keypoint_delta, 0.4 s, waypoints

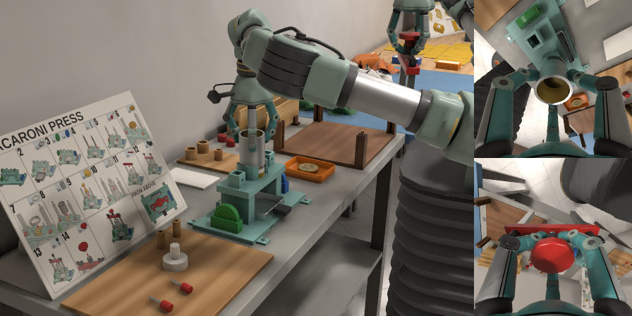R 417 283 1437, 0 100 0, -60 0 -80, 20, tips 0 -19 146, 16 8 145, -16 8 145. L 32 441 1224, 2 100 4, -87 0 50, 50, tips 0 33 146, 28 -16 146, -29 -16 146. Base. Camera 620, 0 37 93, 100 0 0

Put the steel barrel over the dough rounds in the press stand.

R500498500509499511492499488t502538472i461473459m536475465 L505509509507500483482500497t500477491i474517487m526517487 B500500500
